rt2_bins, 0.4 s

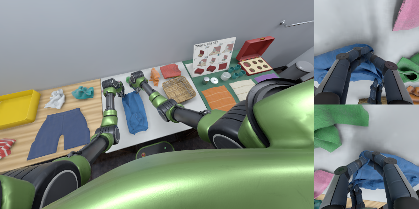R 655 20 838, -9 1 -100, -84 -54 7, 0, tips 0 -6 145, 12 3 146, -12 6 147. L 646 141 838, -8 -3 -100, 92 -39 -7, 0, tips 0 3 144, 12 -3 145, -12 -3 147. Base. Camera 95 -16 1658, 42 -12 -90, -27 -96 0

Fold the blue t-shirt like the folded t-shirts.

0 108 127 148 129 123 128 255 128 128 128 128 128 128 128 128 128 108 127 149 129 123 128 255 128 128 128 128 128 128 128 128 128 128 128 128
